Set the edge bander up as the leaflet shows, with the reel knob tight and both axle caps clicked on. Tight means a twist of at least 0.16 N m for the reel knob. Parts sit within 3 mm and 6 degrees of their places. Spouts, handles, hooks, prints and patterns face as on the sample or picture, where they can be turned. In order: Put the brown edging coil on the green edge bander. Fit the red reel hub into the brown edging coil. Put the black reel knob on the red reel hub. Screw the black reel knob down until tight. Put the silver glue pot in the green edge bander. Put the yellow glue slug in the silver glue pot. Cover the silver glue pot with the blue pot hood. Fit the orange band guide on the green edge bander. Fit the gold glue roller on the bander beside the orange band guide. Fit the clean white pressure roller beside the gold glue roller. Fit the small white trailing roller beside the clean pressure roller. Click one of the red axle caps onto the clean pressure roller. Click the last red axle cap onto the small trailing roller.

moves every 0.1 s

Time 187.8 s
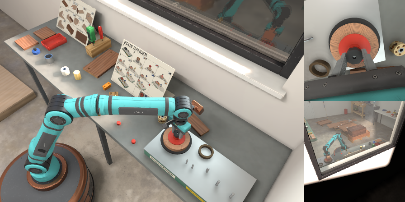C551 R536762413500600500440500580038

R498499500500572500500
R498499500500572500500
R498499500500572500500
R498499500500572500500
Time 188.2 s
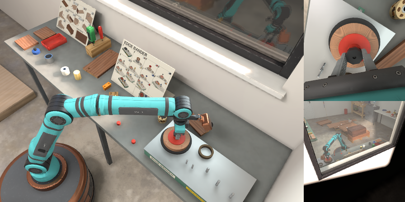C551 R536762413500600500503500600038

R498499500500572500500
R498499500500572500500
R498499500500572500500
R498499500500569500500
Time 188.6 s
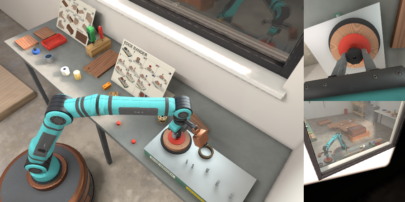C551 R536762413500600500578500562038

R498499500500557500500
R498499500500542500500
R498499500500530500500
R498499500500524500500
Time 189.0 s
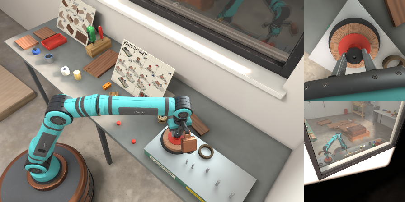C551 R536762413500600500598500520038

R498499500500519500500
R498499500500514500500
R498499500500510500500
R498499500500508500500
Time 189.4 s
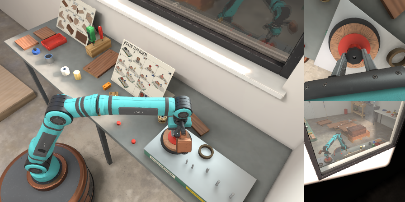C551 R536762413500600500600500504038

R498499500500508500500
R498499500500508500500
R498499500500512500500
R498499500500516500500
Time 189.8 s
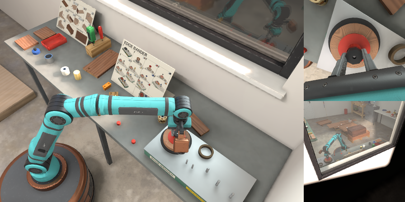C551 R536762413500600500600500496038

R498499500500520500500
R498499500500522500500
R498499500501522501500
R498499500501522501500
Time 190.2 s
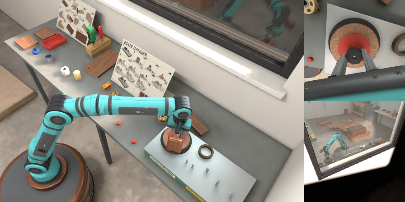C551 R536762413500600500596499472038

R498499500501522500500
R498499500500522500500
R498499500500522500500
R498498500500522500500
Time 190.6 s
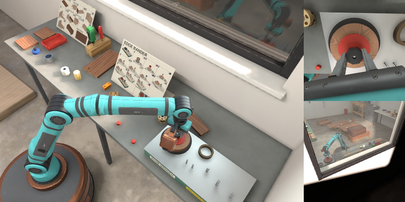C551 R536762413500600500586499450038

R498498500500522500500
R498498500500522500500
R498498500500522500500
R499498500500500500500
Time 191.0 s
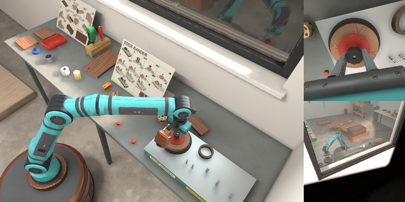C551 R536762413500600500576499434039

R498498500500494500504
hold
hold
hold
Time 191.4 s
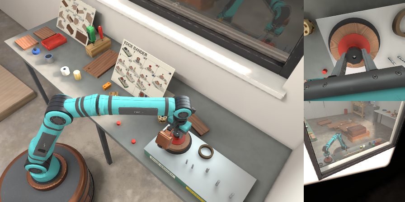C551 R536762413500600500579499438038

R499498500500505500504
R499498500500509500500
R499498500500510500500
hold
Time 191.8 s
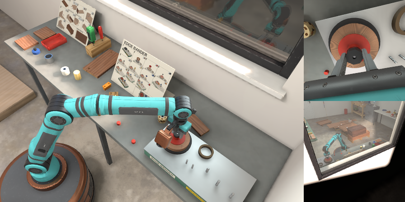C551 R536762413500600500576500435039

hold
R498498500500503499504
hold
hold
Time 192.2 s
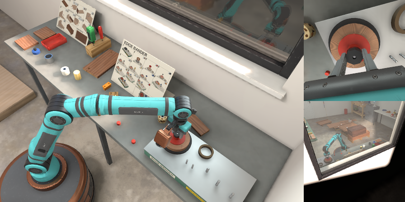C551 R536762413501600500574499433039

R498498500500502500500
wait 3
R498498499500502500514
hold
hold
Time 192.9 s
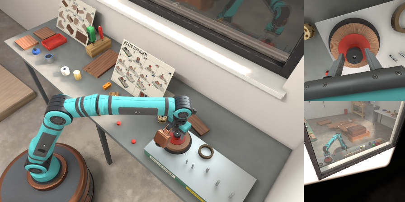C551 R536762413501600500573499432053

R499499500
hold
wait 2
R498486500
R496473502500499500500
